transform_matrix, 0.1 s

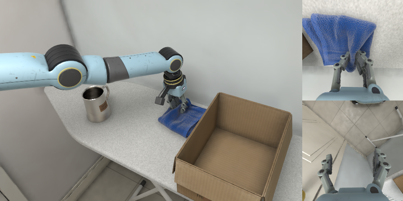R 516 -241 925, 0 0 -100, 0 100 0, 104. L 664 417 904, 14 2 -99, -63 78 -7, 8. Camera 463 -265 1568, 11 75 -65, 97 -21 -9
right matrix: -1.000 0.000 0.000 0.516 0.000 1.000 0.000 -0.241 0.000 0.000 -1.000 0.925; gripper: 0.104
left matrix: -0.766 -0.628 0.142 0.664 -0.632 0.775 0.021 0.417 -0.123 -0.074 -0.990 0.904; gripper: 0.008

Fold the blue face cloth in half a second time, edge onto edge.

left matrix: -0.766 -0.627 0.141 0.664 -0.631 0.776 0.021 0.417 -0.123 -0.073 -0.990 0.905; gripper: 0.004
